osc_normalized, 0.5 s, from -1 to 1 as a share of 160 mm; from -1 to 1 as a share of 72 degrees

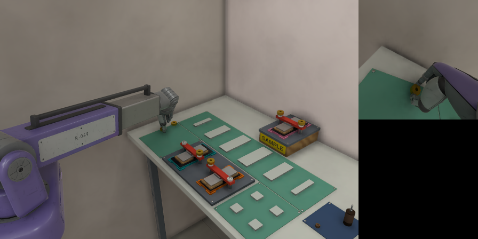R 573 492 15, 0 0 -100, 7 100 0, 6, tips 15 28 122, 16 64 123, 6 35 85, -8 31 77, -18 32 68. Base. Camera 274 -715 766, 26 83 -50, 94 -34 -7

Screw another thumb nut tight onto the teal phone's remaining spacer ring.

[0.007, -0.029, 0.078, -0.001, 0.001, 0.028, 1.00, 0.001, 0.010, 0.001, 0.000, -0.012, -0.006, 0.002, -0.012, -0.036, 0.002, -0.010, -0.032, 0.009, -0.010, -0.038, 0.000, 0.000, 0.000]
